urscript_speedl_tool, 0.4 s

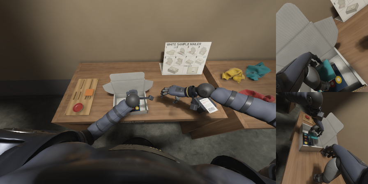R 204 549 296, -12 99 6, -86 -14 49, 72, tips 15 3 124, 21 90 126, 4 90 126, -12 92 121, -27 93 108. L -22 614 324, 0 100 0, 10 0 -100, 45, tips 15 -5 125, 14 -84 125, 6 -45 63, -10 -43 56, -22 -42 51. Base. Head 8 57. Camera 721, 0 84 54, 100 0 0

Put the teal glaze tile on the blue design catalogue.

speedl(in_tool([0.000, 0.000, 0.000, 0.00, 0.00, 0.00]), a=5) # right
rq_move(65) # right
set_thumb([0.000, 0.000, 0.000]) # right
set_index([0.000, 0.000, 0.000]) # right
set_middle([0.000, 0.000, 0.000]) # right
set_ring([0.000, 0.000, 0.000]) # right
set_little([0.000, 0.000, 0.000]) # right
speedl(in_tool([0.004, -0.010, 0.104, 0.00, 0.00, 0.00]), a=5) # left
rq_move(178) # left
set_thumb([0.000, 0.000, 0.000]) # left
set_index([0.000, 0.000, 0.000]) # left
set_middle([0.000, 0.000, 0.000]) # left
set_ring([0.000, 0.000, 0.000]) # left
set_little([0.000, 0.000, 0.000]) # left
set_base([0.000, 0.000, 0.000])
set_head([0.00, 0.00])
